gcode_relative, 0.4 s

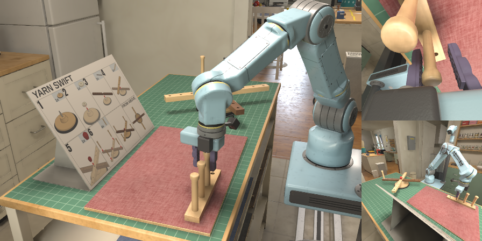R 358 455 85, 0 -1 -100, 98 -18 0, 35. Base. Camera 152 1213 551, 32 -86 -40, -94 -34 -2

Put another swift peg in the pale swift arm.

G91 G1 X0.1 Y-0.1 Z-0.4 A0.0 B0.0 C0.0 S0.4
